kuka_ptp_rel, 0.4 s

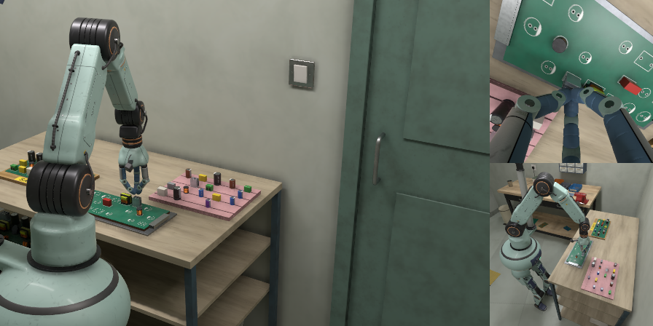R joints -19 30 111 -4 34 -67, 434 153 74, 1 0 -100, 1 100 0, 0, tips 0 -7 147, 6 3 147, -6 3 147. Torso joints 306. Base. Camera -924 -955 918, 81 43 -40, 47 -88 1

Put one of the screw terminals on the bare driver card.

PTP_REL {A1 0.26, A2 -0.65, A3 -0.14, A4 0.13, A5 0.77, A6 -0.40}
SET_thumb({thumb_x 0.0, thumb_y -4.1, thumb_z 0.8})
SET_index({index_x 4.7, index_y 2.5, index_z 1.3})
SET_middle({middle_x -4.6, middle_y 2.4, middle_z 1.2})
